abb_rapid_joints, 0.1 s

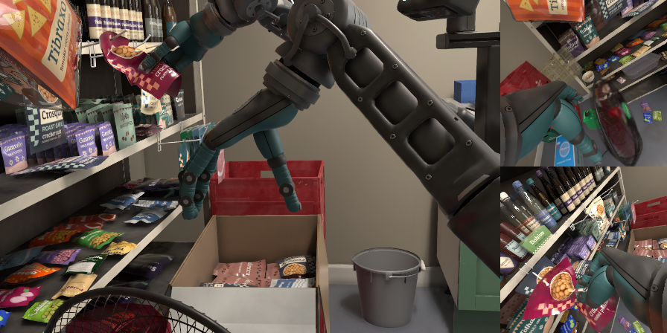R joints 126 5 -91 58 -116 92 -31, 689 -17 1142, 80 33 -50, 25 -94 -23, 1, tips 11 28 124, 22 42 123, 5 47 125, -13 47 121. L joints 90 65 -48 109 78 -102 37, 500 332 981, 0 0 -100, -100 0 0, 96, tips 15 12 123, 21 -106 124, 4 -106 125, -13 -107 122. Torso joints 134. Base. Camera 438 959 1159, 8 -97 -21, -100 -7 -5
T_ROB_R: MoveAbsJ [125.6,4.9,-90.8,58.0,-116.0,91.7,-30.6], vmax, fine, tool0;
T_ROB_R: g_MoveTo 1.3;
T_ROB_R: Set_thumb [10.8,28.1,124.0];
T_ROB_R: Set_index [22.0,42.0,122.6];
T_ROB_R: Set_middle [5.0,46.7,125.2];
T_ROB_R: Set_ring [-12.9,47.3,121.5];
T_ROB_L: MoveAbsJ [89.7,64.6,-47.9,108.7,77.9,-101.7,37.2], vmax, fine, tool0;
T_ROB_L: g_MoveTo 96.0;
T_ROB_L: Set_thumb [15.0,12.0,123.1];
T_ROB_L: Set_index [21.1,-105.6,124.2];
T_ROB_L: Set_middle [4.0,-106.2,125.3];
T_ROB_L: Set_ring [-12.6,-106.9,121.5];
Set_torso [134.0];
Set_base [0.0,0.0,0.0];

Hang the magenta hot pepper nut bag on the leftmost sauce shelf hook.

T_ROB_R: MoveAbsJ [124.4,6.3,-92.8,61.1,-120.2,87.7,-26.6], vmax, fine, tool0;
T_ROB_R: g_MoveTo 0.0;
T_ROB_R: Set_thumb [16.8,46.8,118.5];
T_ROB_R: Set_index [19.7,35.9,119.5];
T_ROB_R: Set_middle [5.0,41.4,122.1];
T_ROB_R: Set_ring [-12.8,46.6,121.2];
Set_base [0.0,-0.2,0.0];
